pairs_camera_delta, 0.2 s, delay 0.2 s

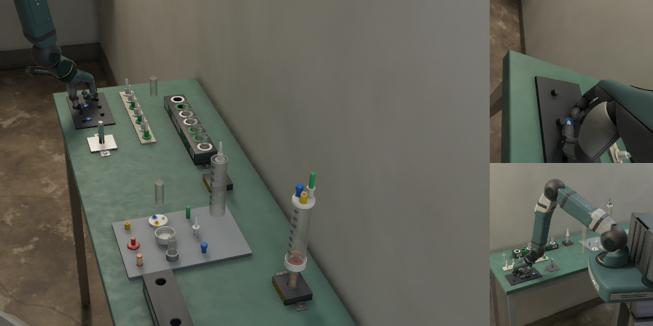R -458 -162 1948, 9 87 48, 47 -46 75, 5, tips 18 32 106, 18 60 108, 7 43 70. Base. Camera 980, 6 -83 -56

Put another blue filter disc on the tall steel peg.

position x=+18 y=-15 z=-53 rotation rx=-0.3 ry=+3.6 rz=+2.3 grip=-5 thumb thumb_x=+0 thumb_y=+5 thumb_z=-2 index index_x=+1 index_y=-7 index_z=-3 middle middle_x=+0 middle_y=+0 middle_z=-5 | base forward=+0 left=+0 turn_left=+0.0
